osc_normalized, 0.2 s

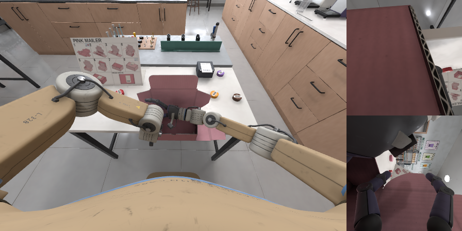R 441 114 134, 24 97 -5, 1 5 100, 80, tips 0 -39 147, 0 58 147. L 417 105 20, 60 8 -79, -1 100 9, 5, tips 0 16 145, 0 -5 143. Base. Head 0 56. Camera 88 -1 595, 56 0 -83, 0 -100 0

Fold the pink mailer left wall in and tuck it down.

[0.006, -0.005, -0.005, 0.000, 0.000, 0.000, -0.83, 0.000, -0.049, -0.012, 0.000, 0.000, 0.000, 0.002, -0.001, -0.007, 0.000, 0.000, 0.000, 0.99, 0.000, -0.030, -0.015, 0.000, 0.029, -0.020, 0.000, 0.000, 0.000, 0.000, 0.000]
